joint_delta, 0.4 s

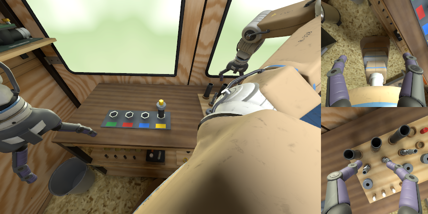R joints 34 131 -65 93 -52 14 -117, 103 -773 191, 6 -34 -94, -99 -17 0, 55, tips 0 -36 146, 0 36 146. L joints 135 -11 -107 81 -71 45 -86, 347 -2 253, 0 0 -100, 0 -100 0, 126, tips 0 75 146, 0 -74 147. Torso joints 431. Base. Head -52 45. Camera 76 -68 542, 43 -55 -71, -79 -62 0

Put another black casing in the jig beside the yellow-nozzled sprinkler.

R535457356292627575327501t500500500i500501500 L500500499499500501499500 B500500500
